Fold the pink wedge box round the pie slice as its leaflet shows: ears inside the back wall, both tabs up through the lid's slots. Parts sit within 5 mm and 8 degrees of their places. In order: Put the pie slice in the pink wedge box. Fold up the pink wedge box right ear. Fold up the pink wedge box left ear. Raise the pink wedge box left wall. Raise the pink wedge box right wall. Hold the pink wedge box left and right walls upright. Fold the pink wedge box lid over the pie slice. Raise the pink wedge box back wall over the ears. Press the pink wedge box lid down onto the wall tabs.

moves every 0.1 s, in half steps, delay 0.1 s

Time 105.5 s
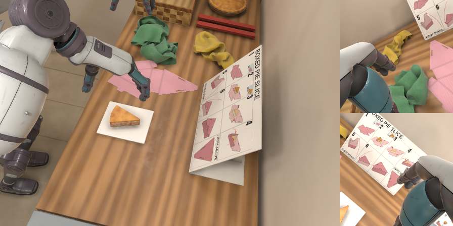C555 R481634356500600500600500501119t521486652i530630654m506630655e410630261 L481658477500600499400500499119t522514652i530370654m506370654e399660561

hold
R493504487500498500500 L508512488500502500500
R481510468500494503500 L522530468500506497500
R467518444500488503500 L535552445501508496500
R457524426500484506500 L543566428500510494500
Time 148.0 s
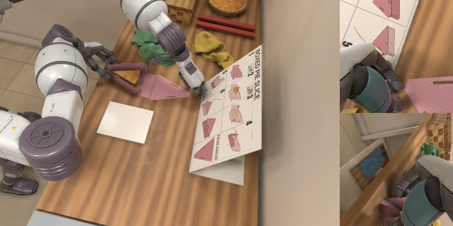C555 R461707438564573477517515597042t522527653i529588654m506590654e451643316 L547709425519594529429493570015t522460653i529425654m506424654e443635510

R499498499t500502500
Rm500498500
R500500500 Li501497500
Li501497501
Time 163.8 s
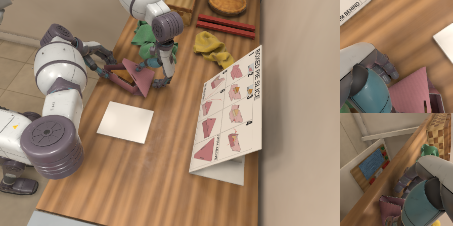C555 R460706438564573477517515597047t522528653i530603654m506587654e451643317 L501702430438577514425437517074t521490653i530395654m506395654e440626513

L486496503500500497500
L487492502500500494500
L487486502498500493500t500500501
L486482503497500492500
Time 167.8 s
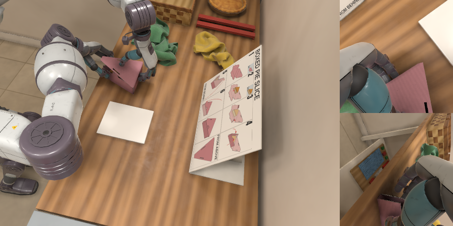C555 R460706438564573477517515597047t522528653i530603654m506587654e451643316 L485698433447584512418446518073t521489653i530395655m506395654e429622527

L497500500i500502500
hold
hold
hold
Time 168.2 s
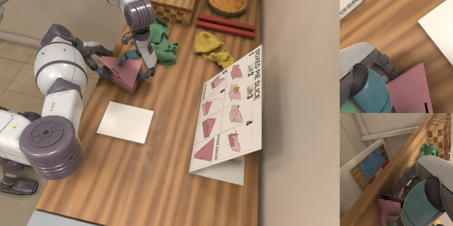C555 R460706438564573477517515597047t522528653i530603654m506587654e451643316 L485698433447584512418446518073t521489653i530395655m506395654e429622527

L496500502498500493500i500503500
L493502502497500486500m499501501
L490504502495500482500
L490506502495502479500
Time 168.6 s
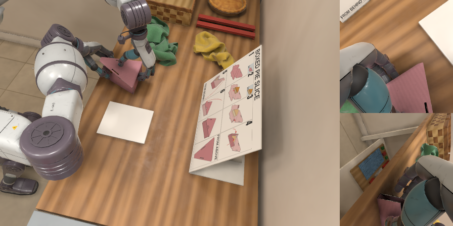C555 R460706438564573477517515597047t522528653i530603654m506587654e451643316 L484698433452587511415451519073t521489653i530395655m505395655e427622529

L490506502495500479500
L490506502495500482500m500500499
L493506502497500486500e482496519
L493506502497500489500i500501499m501500499
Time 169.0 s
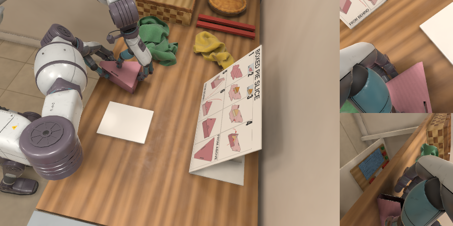C555 R460706438564573477517515597047t522528653i530603654m506587654e451643316 L483699434465593508409464521073t521489653i530396655m505395655e423623535

L494504500497500489500
L494504500497500489500
Li500501500
hold
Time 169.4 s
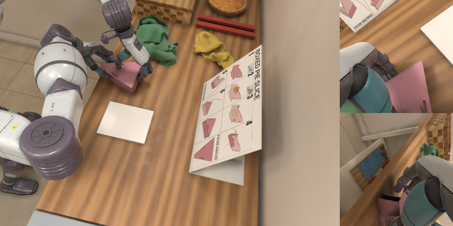C555 R460706438564573477517515597048t523528653i530603654m506588654e451643316 L482700434472596507406472521073t521489653i530395654m506395654e421623538

Li500501501
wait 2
R504500498 L503500500
R510500498 L507500498
R514500497 L513500498
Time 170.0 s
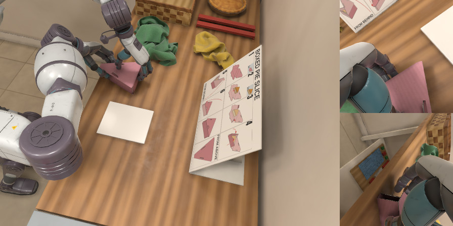C555 R460706438564573477517515597048t523528653i530603654m506588654e451643316 L483700434472596506406472521073t521489653i530395655m506395654e420623538

R517500497 L516502498
R515500495 L514502497
R514500497 L511500497i499502500m500500501
L507500498
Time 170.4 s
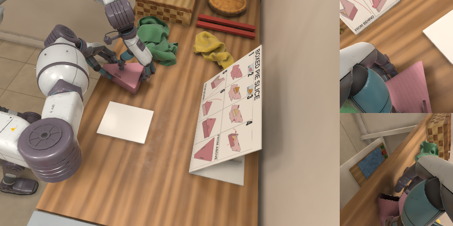C555 R463706437564573477517515597048t523528653i530603654m506588654e451643315 L486700433472596506406472521073t521489653i530395655m506395654e422623537

hold
Li500502500
Lm500501499
Lt500501500i500501500m500500499
L501500501502500504500t500502500i501500500m500498499
R497500500t500499500m500501500 L506498500502500510500i500499500
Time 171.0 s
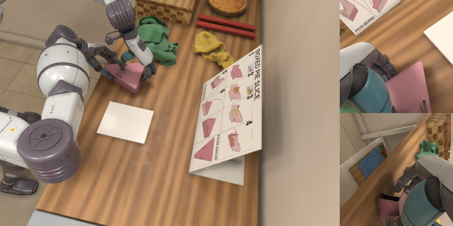C555 R464706437564573477517515597048t523528653i530603654m506588654e451643314 L486700433472596506406472521073t521489653i529395655m506395654e422623536

R479498505i500501500 L514488497503500514500i500499500m500499500
R455496510m500501500 L525476494505500515500e520484470
R441478510t500495500i500503500m500504500 L533458500503500511500i500499500e515478473
R442456506t499490500i500505500m500511500 L533442512e502476486
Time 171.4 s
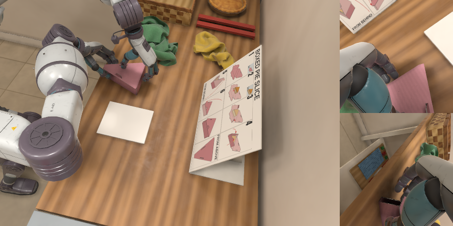C555 R460706438564573478517515597049t522527653i530604654m506589654e451643316 L489698432464593508409463521076t521490653i530394655m506393654e425622532

R457436493t499487500i500508500m500514500 L526434528e487478505
R474428475t499488500i500508500m500513500 L520434543
R490428455i500505500 L519440553
R497434445i500501500 L519444553
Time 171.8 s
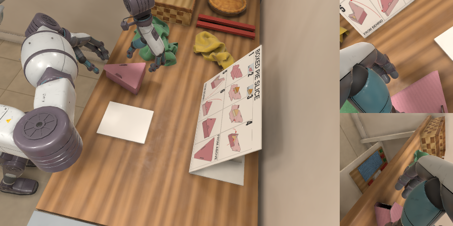C555 R451694437564573478517515597072t521515653i530612654m506602654e450635317 L494685438462592509410461521077t521491653i530394655m506393654e424618532

R500444445i500498500 L517452546
R500454453 L514462538e485488510
R501474470i500497500 L508478524
Ri500497500 L503490511
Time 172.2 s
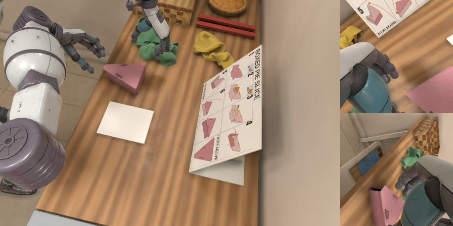C555 R450684427564573478516515598078t521511653i530612654m506605654e444628304 L497676446463592508410462521077t521491653i530394655m506393654e419616536

R501500499i500497500
Ri500497500
Ri500497500
Ri500497500
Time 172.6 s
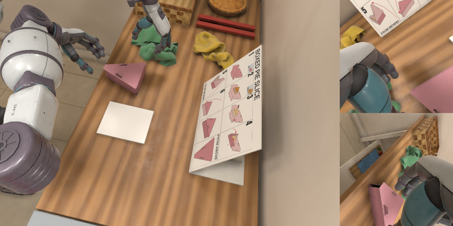C555 R450681425564573478517515597076t521511653i530609654m506605654e443627302 L498674449462592509410461521077t521491653i530394655m506393654e419616536

hold
hold
hold
hold
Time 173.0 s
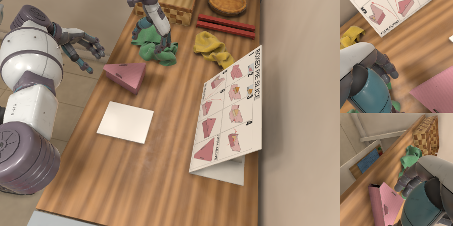C555 R450681425564573477517515597075t521511653i530606654m506605654e443627302 L498674448462592509410461521077t521491653i530394655m506393654e419616536

hold
hold
hold
hold
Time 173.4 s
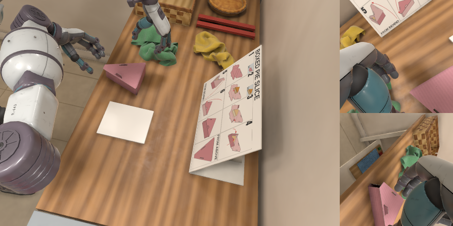C555 R450681425564573477517515597074t521511653i530606654m506605654e443627302 L498674448462592509410461521077t521491653i530394655m506393654e419616536

hold
hold
hold
hold
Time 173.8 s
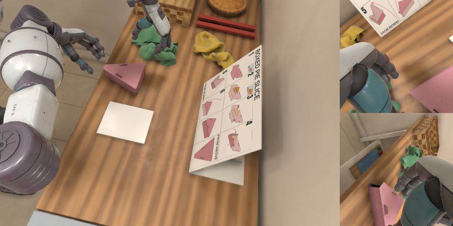C555 R450681425564573477517515597074t521511653i530606654m506605654e443627302 L498674448462592509410461521077t521491653i530394655m506393654e419616536

done
